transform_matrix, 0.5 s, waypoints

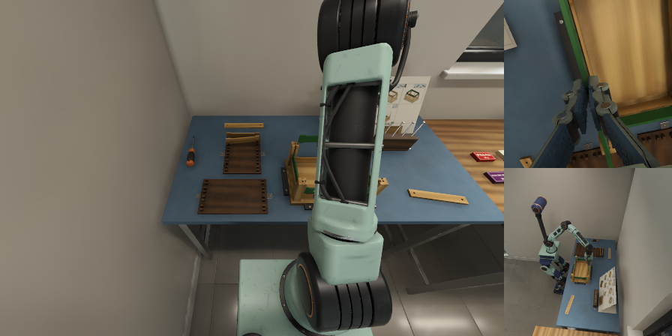R 542 -182 183, 0 0 -100, -100 0 0, 5. Base. Head 0 53. Camera -5 135 688, 61 0 -79, 0 -100 0
matrix: 0.004 -1.000 0.001 0.542 -1.000 -0.004 0.001 -0.182 -0.001 -0.001 -1.000 0.183; gripper: 0.005
base: 0.000 0.000 0.000
head: 0.001 0.918

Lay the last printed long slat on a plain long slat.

matrix: 0.006 -1.000 0.002 0.541 -1.000 -0.006 0.001 -0.180 -0.001 -0.002 -1.000 0.160; gripper: 0.000
